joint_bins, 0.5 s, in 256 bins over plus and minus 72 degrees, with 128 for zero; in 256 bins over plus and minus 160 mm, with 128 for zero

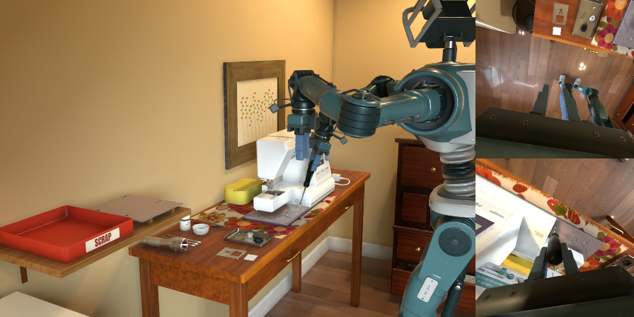R joints 90 34 -108 100 -112 68 32, 510 -138 952, 30 -3 -95, -62 75 -22, 25. L joints 82 77 -70 123 95 -102 46, 356 329 1098, 0 0 -100, -1 -100 0, 23. Torso joints 474. Base. Camera -177 1588 1382, 50 -84 -21, -86 -51 -2

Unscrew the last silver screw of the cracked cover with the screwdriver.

134 127 121 129 131 124 52 1 128 128 128 128 128 128 128 54 128 128 128 128
